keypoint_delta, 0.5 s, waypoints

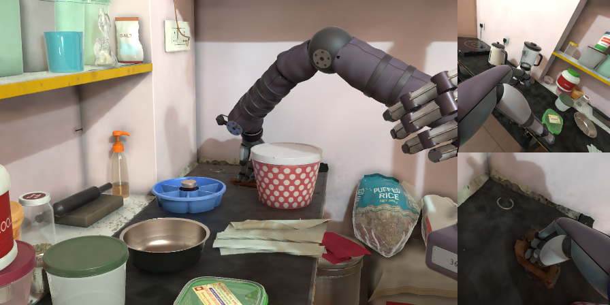R 38 426 1456, -23 97 -9, 38 17 91, 0, tips 16 60 132, 21 38 137, 5 36 135, -12 40 135, -28 45 121. L 205 74 482, -55 54 64, 77 4 63, 114, tips 15 24 137, 21 -109 141, 4 -109 141, -13 -110 136, -28 -111 118. Camera 439, 0 23 97, 100 0 0

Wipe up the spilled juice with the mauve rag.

R529502516499501501500501501t503515491i496487492m500497499r499502502l500500500 L500500500500500500500500500
